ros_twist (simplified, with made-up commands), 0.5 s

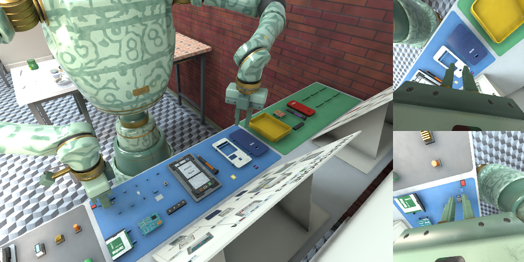R 380 -243 27, 0 -1 -100, -100 1 0, 17. L 434 204 113, 1 0 -100, 87 50 1, 20. Base. Camera 793 -236 542, -62 45 -64, 59 80 -1

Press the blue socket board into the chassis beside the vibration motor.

right_twist: {linear: {x: 0.000, y: 0.000, z: -0.009}, angular: {x: 0.00, y: 0.00, z: 0.00}}
right_gripper: {position: 0.017}
left_twist: {linear: {x: 0.000, y: 0.000, z: 0.000}, angular: {x: 0.00, y: 0.00, z: 0.00}}
left_gripper: {position: 0.020}
cmd_vel: {linear: {x: 0.000, y: 0.000}, angular: {z: 0.000}}
